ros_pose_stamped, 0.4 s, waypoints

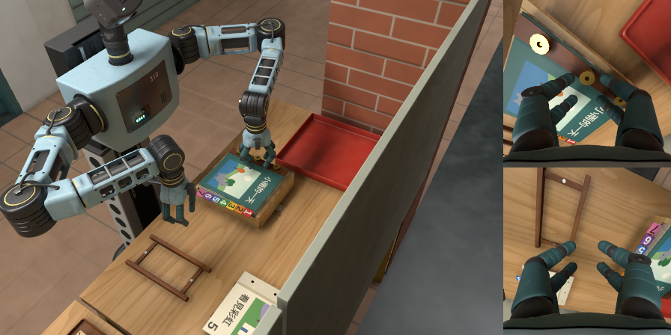R 377 -195 153, 0 0 -100, -32 95 0, 30, tips 19 -23 131, 19 23 131, -19 23 131, -19 -24 131. L 410 123 96, 0 0 -100, 81 59 0, 34, tips 19 26 131, 19 -25 131, -19 -23 131, -19 22 130. Base. Camera 955 -671 1048, -41 57 -71, 84 54 -5
right_pose: {position: {x: 0.3771, y: -0.1950, z: 0.1531}, orientation: {x: -0.162, y: 0.987, z: 0.000, w: 0.002}}
right_gripper: {position: 0.0298}
right_thumb: {thumb_x: 0.0186, thumb_y: -0.0231, thumb_z: 0.1309}
right_index: {index_x: 0.0186, index_y: 0.0229, index_z: 0.1311}
right_middle: {middle_x: -0.0186, middle_y: 0.0229, middle_z: 0.1311}
right_ring: {ring_x: -0.0186, ring_y: -0.0236, ring_z: 0.1312}
left_pose: {position: {x: 0.4099, y: 0.1230, z: 0.0959}, orientation: {x: 0.451, y: 0.892, z: 0.001, w: 0.000}}
left_gripper: {position: 0.0342}
left_thumb: {thumb_x: 0.0185, thumb_y: 0.0255, thumb_z: 0.1311}
left_index: {index_x: 0.0186, index_y: -0.0249, index_z: 0.1310}
left_middle: {middle_x: -0.0186, middle_y: -0.0225, middle_z: 0.1305}
left_ring: {ring_x: -0.0186, ring_y: 0.0224, ring_z: 0.1304}
base: {forward: 0.0000, left: 0.0000, turn_left: 0.000}

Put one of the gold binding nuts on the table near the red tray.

right_pose: {position: {x: 0.3771, y: -0.1948, z: 0.1530}, orientation: {x: -0.162, y: 0.987, z: 0.000, w: 0.002}}
right_gripper: {position: 0.0299}
right_thumb: {thumb_x: 0.0186, thumb_y: -0.0233, thumb_z: 0.1306}
right_index: {index_x: 0.0186, index_y: 0.0228, index_z: 0.1311}
right_middle: {middle_x: -0.0186, middle_y: 0.0227, middle_z: 0.1311}
right_ring: {ring_x: -0.0186, ring_y: -0.0237, ring_z: 0.1305}
left_pose: {position: {x: 0.3920, y: 0.1205, z: 0.0968}, orientation: {x: 0.835, y: 0.550, z: -0.002, w: 0.002}}
left_gripper: {position: 0.0345}
left_index: {index_x: 0.0186, index_y: -0.0250, index_z: 0.1310}
left_middle: {middle_x: -0.0186, middle_y: -0.0240, middle_z: 0.1305}
left_ring: {ring_x: -0.0186, ring_y: 0.0245, ring_z: 0.1306}
base: {forward: 0.0002, left: 0.0005, turn_left: 0.000}
